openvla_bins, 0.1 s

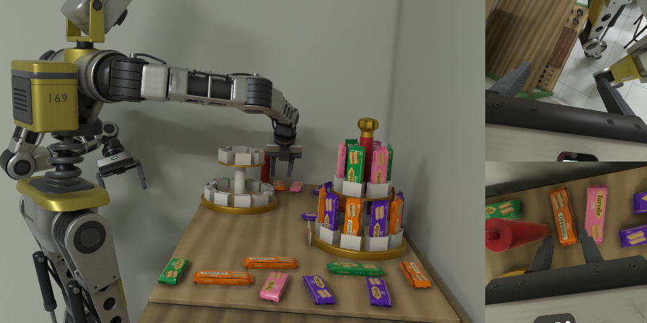R 124 35 1661, -4 80 60, 100 4 1, 42. L -366 92 1605, 34 88 -33, -94 32 -12, 110. Base. Camera 1292, 4 -98 -20

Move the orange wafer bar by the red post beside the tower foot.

128 133 129 128 128 128 97 128 128 128 128 128 128 255 128 128 128
